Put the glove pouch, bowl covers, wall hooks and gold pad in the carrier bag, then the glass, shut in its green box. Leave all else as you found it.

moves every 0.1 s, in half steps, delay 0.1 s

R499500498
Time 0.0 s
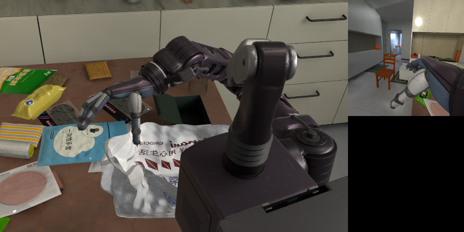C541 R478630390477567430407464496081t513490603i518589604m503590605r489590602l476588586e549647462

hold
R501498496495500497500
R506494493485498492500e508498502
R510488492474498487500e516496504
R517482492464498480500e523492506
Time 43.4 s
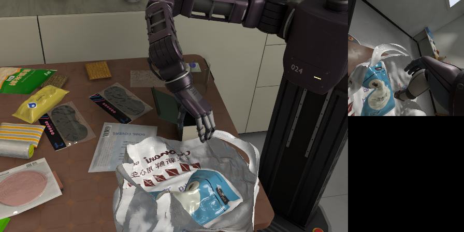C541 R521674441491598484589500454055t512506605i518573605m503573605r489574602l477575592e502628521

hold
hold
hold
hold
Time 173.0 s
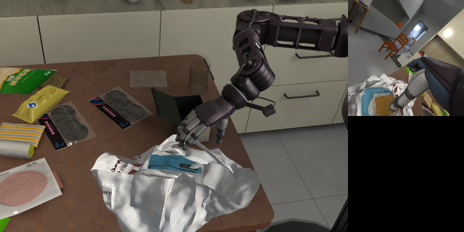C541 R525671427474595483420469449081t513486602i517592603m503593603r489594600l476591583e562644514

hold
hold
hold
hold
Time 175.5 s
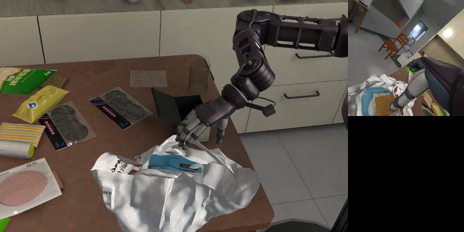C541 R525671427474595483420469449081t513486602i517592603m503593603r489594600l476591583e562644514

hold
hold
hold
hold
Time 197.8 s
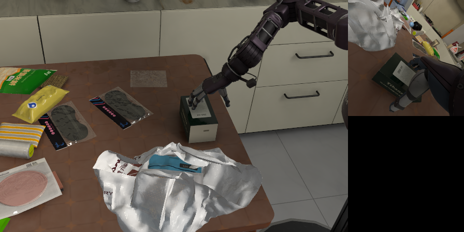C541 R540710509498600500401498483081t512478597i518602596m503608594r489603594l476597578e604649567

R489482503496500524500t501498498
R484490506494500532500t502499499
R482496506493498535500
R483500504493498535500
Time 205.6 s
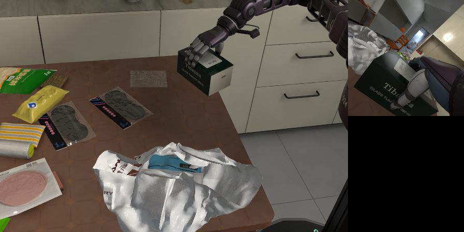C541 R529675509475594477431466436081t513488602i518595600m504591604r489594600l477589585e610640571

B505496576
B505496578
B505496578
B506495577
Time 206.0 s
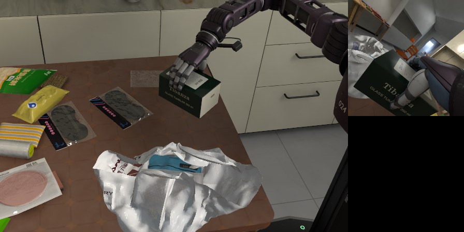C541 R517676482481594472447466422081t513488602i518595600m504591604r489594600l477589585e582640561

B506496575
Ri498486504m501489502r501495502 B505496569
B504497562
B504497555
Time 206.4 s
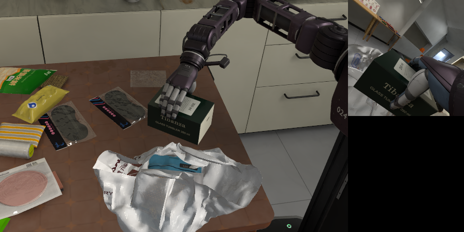C541 R513676455487594469465466413081t513488602i517595600m504591604r489594600l477589585e560640546

B503498544
B502498534
B501498523
hold
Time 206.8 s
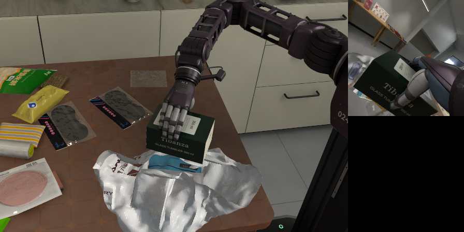C541 R513676441491594468474466409081t513488602i517595600m504590604r489594600l477589585e550640537

hold
hold
hold
hold
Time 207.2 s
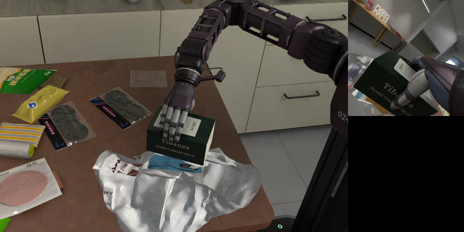C541 R513675441491594468474466409081t513488602i517595600m504590604r489594600l477589585e550640536

hold
hold
hold
hold
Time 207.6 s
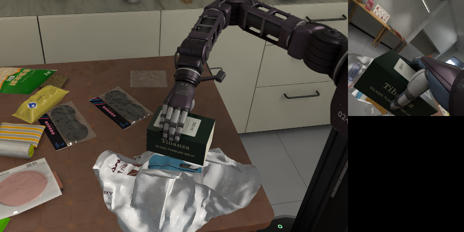C541 R513675441491594468474466409081t513488602i517595600m504590604r489594600l477589585e550640536

Rt498517502i500486504m500490501r500494502
hold
hold
hold
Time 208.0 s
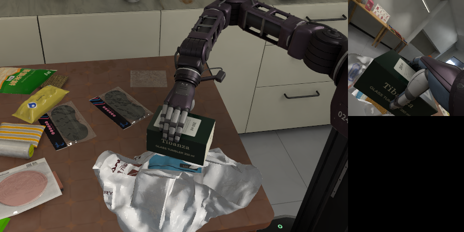C541 R513675441491594468474466409081t513488602i517595600m503590604r489593601l477589585e550640536

hold
hold
hold
hold
hold
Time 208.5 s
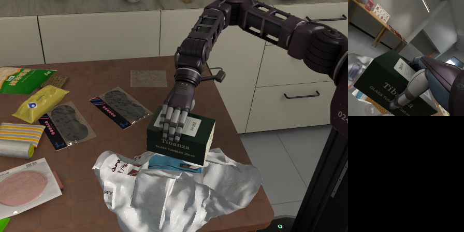C541 R513675441491594468474466409081t513488602i517595600m503590604r489593601l477589585e550640536

hold
Rt496517502i500486504
hold
hold
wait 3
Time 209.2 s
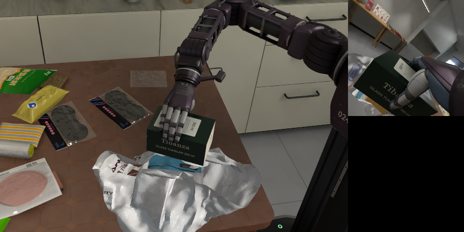C541 R513675441491594468474466409081t513488602i518594600m503590604r489593601l477589585e550640536

hold
hold
hold
hold
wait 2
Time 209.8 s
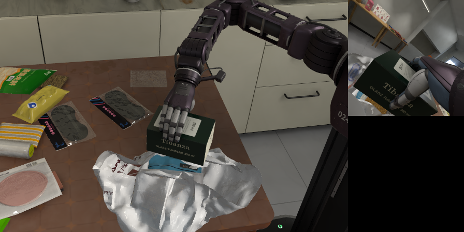C541 R513675441491594468474466409081t513488602i518594600m503590604r489593601l477589585e550640536

Rt495518502i500485504r501495501
hold
hold
Rr501497501
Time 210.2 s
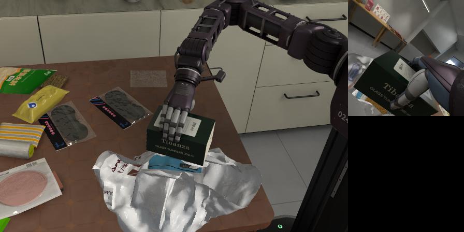C541 R513675441491594468474466409081t512488602i518594600m503590604r489593600l477589585e550640536

hold
hold
hold
hold
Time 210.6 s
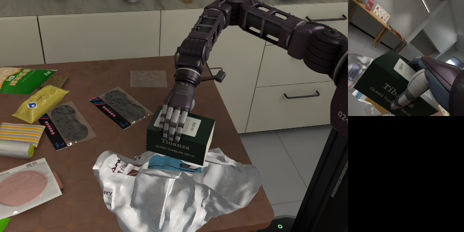C541 R513675441491594468474466409081t512488602i518594600m503590604r490594600l477589585e550640536

hold
hold
Rt498517502r500496501
hold
hold
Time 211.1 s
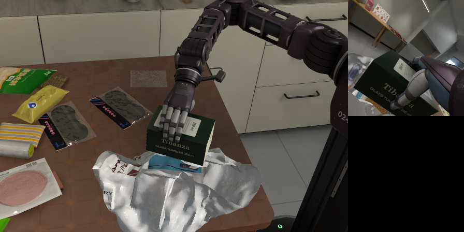C541 R513675441491594468474466409081t512488602i518594600m503590604r490594600l477589585e550640536

hold
hold
hold
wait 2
R503500497504498499500
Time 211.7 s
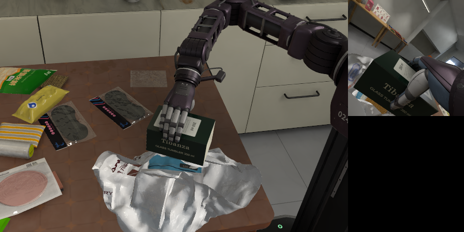C541 R513675441491594468474466409081t512488602i518594600m503590604r490594600l477589585e550640536

R503504495511498499500
R502510490519496497500t499517502
R503516488526494494500
R502518486529494493500
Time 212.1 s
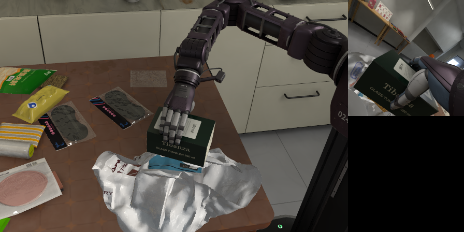C541 R513677440493597476475475406081t513488602i518594600m503590604r490594600l477589585e546639533

R502520486529494493500
R502528486522496495500
R502536486515498498500
R500542484511498499500
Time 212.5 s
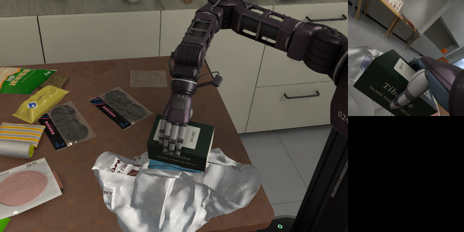C541 R513683438498600492478492403081t513488602i518594600m503590604r490594600l477589585e541638526

R499540479
R497530470502500500500
R496520466
R494512466496500501500
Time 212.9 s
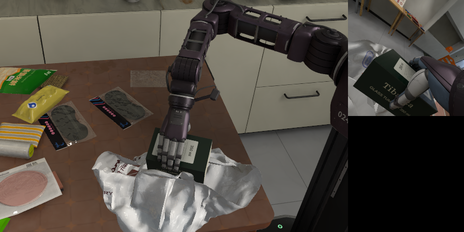C541 R512690434499600496478496402081t513488602i518594600m503590604r490594600l477589585e537640520

R495512470491500502500
R499518481484500504500
R502526492478500507500
R505534505471500507500
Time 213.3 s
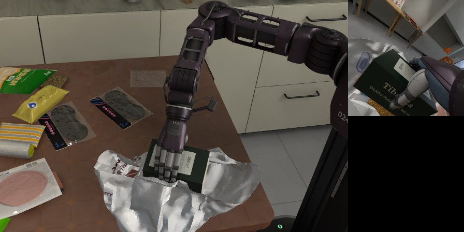C541 R511694429498599489479489403081t513488602i518594600m503590604r490594600l477589585e537642519

R506536510469500507500
R506538516471500507500t500535504i499479508m500487502r500497501l500494504
R508538518474500506500
R509536523480500505500
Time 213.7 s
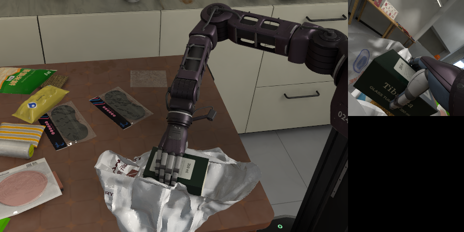C541 R511702430493595470480469407081t513487602i518595602m503590605r489593600l476587586e540646525

R507532522487502503500t500538504i499476506m500485500l500496502
R506524518
R505516512498500501500
R505506505
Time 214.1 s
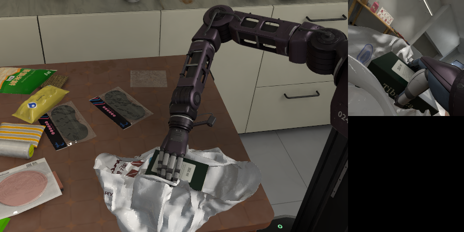C541 R512708434492592462480461410081t513486602i518593602m503589605r489592600l476583588e543649527

hold
hold
R502496499
hold
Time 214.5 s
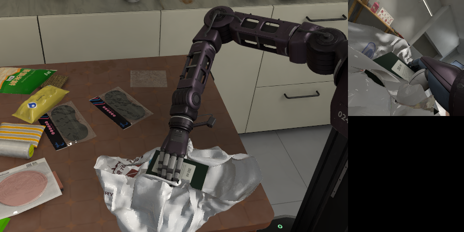C541 R512709435491592462480461410081t513486602i518593602m502589605r489592600l476583588e543650528

hold
hold
hold
hold
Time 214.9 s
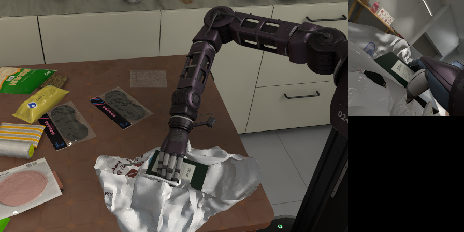C541 R512709435491592462480461410081t513486602i518593602m502589605r489592600l476583588e543650528

R505496497
hold
hold
hold
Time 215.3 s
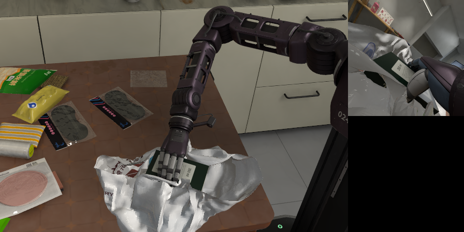C541 R512708435491592462480461410081t513486602i518593602m502589605r489592600l476583588e543650528

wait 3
R502500499
R502504499
R502508499
R504508499
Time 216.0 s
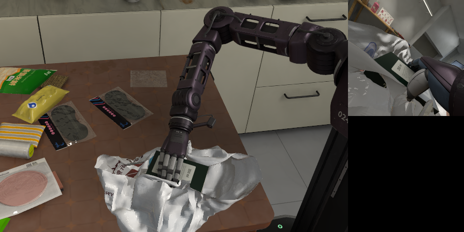C541 R512710435491592462480461410081t513486602i518593602m502589605r489592600l476583588e543650527

R504510499
R504510499
R502510499
R502508499
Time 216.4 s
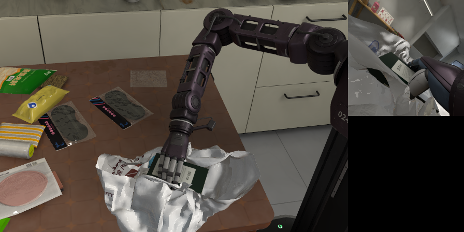C541 R512712435491592462480461410081t513486602i518593602m502589605r489592600l476583588e543652527

R502510499
R502510499
R504512499
R502496499
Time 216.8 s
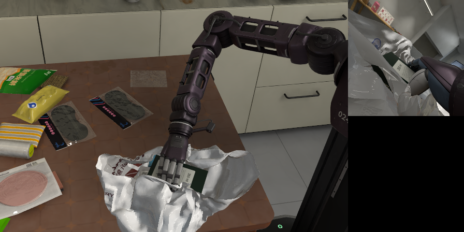C541 R512714435491592462480461410081t513486602i518594602m502589605r489593600l476583588e543653527

hold
hold
R503498497
hold
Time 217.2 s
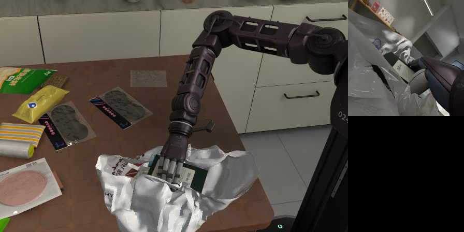C541 R512713435491592462480461410081t513486602i518594602m502589605r489593600l476583588e543653527

hold
hold
hold
hold
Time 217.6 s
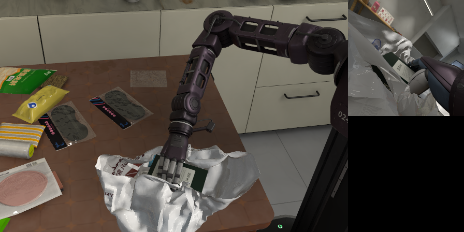C541 R512713435491592462480461410081t513486602i518594602m502589605r489593600l476583588e543653527

hold
hold
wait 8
R503500497t501537505i499479506m501487501l500499501
Rt499522505i500488504m501495499r500502499l500503498
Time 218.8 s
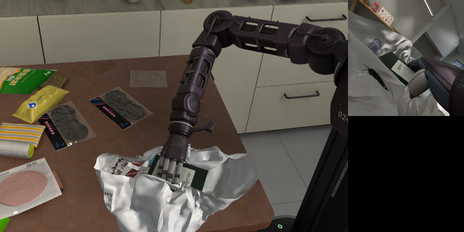C541 R512713435491592462480461410081t513486602i518594602m502589605r489593600l476583588e543653527

Rt501503500i500503498m501507496r500506497l499511493
Rt500491494i500506495m501511493r500508495l499514491
Rt501489493i500508493m501511493r500508495l500511492
Rt501490493i500507494
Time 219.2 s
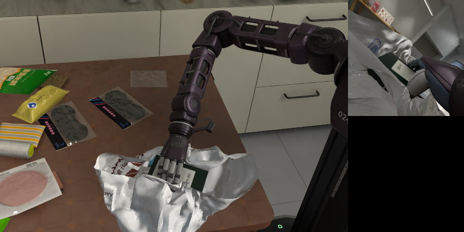C541 R512713435491592462480461410081t513482600i518597600m503598600r489599596l476594582e543653527

Rt501496498i500503498m500503499r500502499l500504496
Rt501500500
Rm500499501
Rt498501499
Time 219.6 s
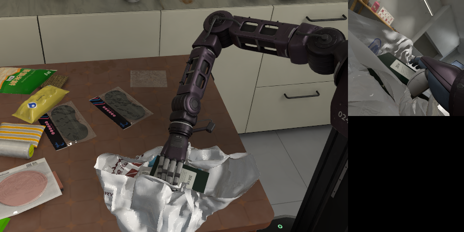C541 R512713435491592462480461410081t514476596i518602596m504603597r489603594l477597579e543653527

Rt498501500
hold
hold
hold
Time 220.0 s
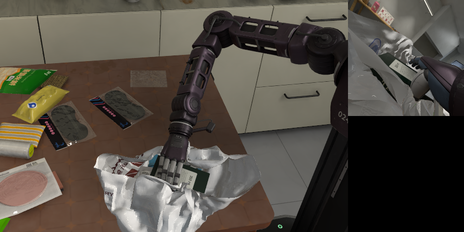C541 R512713435491592462480461410081t512477596i518602596m504602598r489603594l477597579e543653527

hold
R502492499
R502484499
R502470499
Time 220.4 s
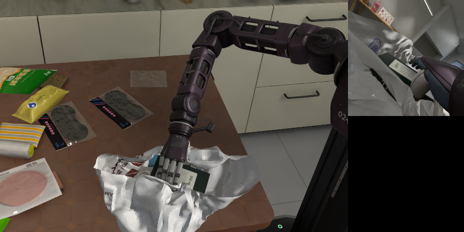C541 R512713435491592462480461410081t512477596i518602596m504602598r489603594l477597579e543652527

R502458499
R500444498
R499438498500500498500
R488432497503502495500
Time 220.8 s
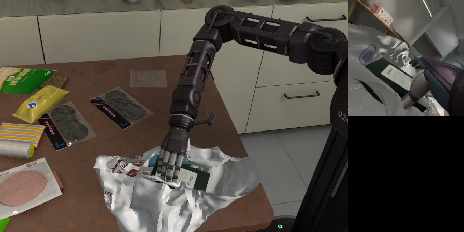C541 R512704435491592462480461410081t512477596i518602597m504602598r489603595l477597579e544647529

R476430498506502493500
R459430498511504490500
R445438498514504487500
R428450498515506483500
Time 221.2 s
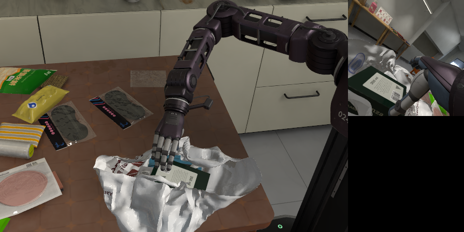C541 R506691435496594467476467409081t512477596i518602597m504602598r489603595l477597579e542644527

R419466500515506483500e465486450
R419478502517506484500e467488444
R425484502514506487500
R446492501511506490500
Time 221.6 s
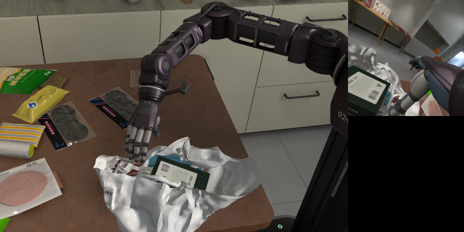C541 R491685436506597477470480407081t512477596i518602597m504602598r489603595l477597579e536642517

R465496501508504494500
R484496500
hold
hold
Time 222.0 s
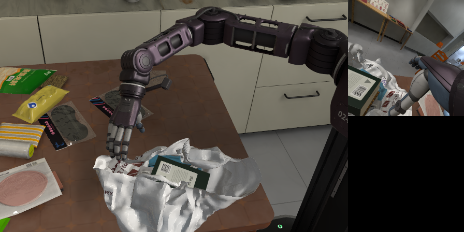C541 R484684436510598481467485407081t512477596i518602597m504602598r489603595l477597579e534642512

hold
hold
hold
R501500502
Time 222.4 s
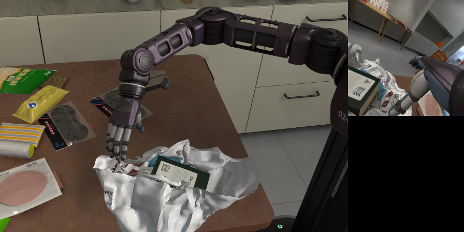C541 R484684436510598481467485407081t512477596i518602597m504602598r489603595l477597579e534642513

hold
hold
R502498499
hold
hold
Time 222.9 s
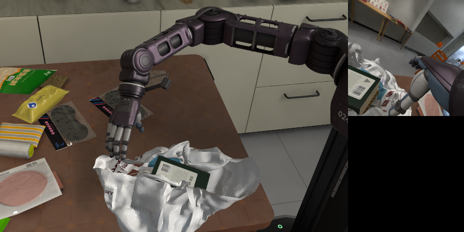C541 R484684437510598481467485407081t512477596i518602597m504602598r489603595l477597579e534642513

hold
hold
hold
hold
hold
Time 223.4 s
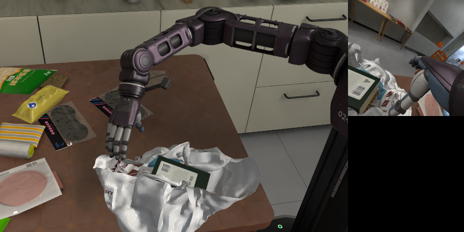C541 R484684437510598481467485407081t512477596i518602597m504602598r489603595l477597579e534642513

hold
hold
hold
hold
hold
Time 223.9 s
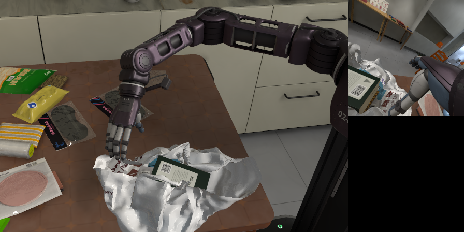C541 R484684437510598481467485407081t512477596i518602597m504602598r489603595l477597579e534642513

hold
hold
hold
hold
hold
